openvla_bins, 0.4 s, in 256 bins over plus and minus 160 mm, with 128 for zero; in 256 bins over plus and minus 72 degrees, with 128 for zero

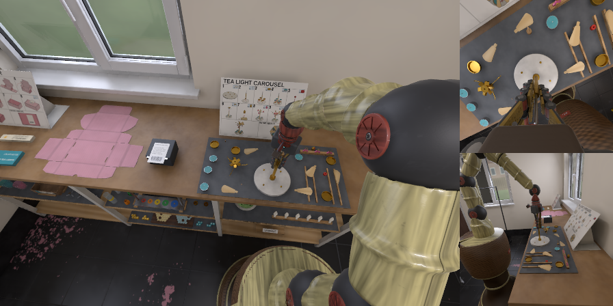R 198 44 834, 1 57 82, 84 44 -31, 11. Base. Camera 865, 0 -57 -82

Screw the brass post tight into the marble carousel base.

128 128 128 128 180 203 0 128 128 128
